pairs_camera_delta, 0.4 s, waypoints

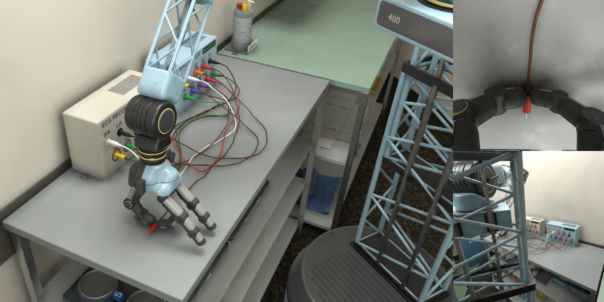R -165 174 1106, -3 89 46, 93 19 -30, 3, tips 0 -15 157, 30 126 155, 0 11 160, -30 126 155. Base. Camera 790, 4 -82 -57

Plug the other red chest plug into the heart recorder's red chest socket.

position x=+0 y=+2 z=+2 rotation rx=+0.0 ry=+0.0 rz=+0.1 grip=+1 thumb thumb_x=+0 thumb_y=-1 thumb_z=+0 index index_x=+0 index_y=+0 index_z=+0 middle middle_x=+0 middle_y=+1 middle_z=+0 ring ring_x=+0 ring_y=+0 ring_z=+0 | base forward=+0 left=+0 turn_left=+0.0
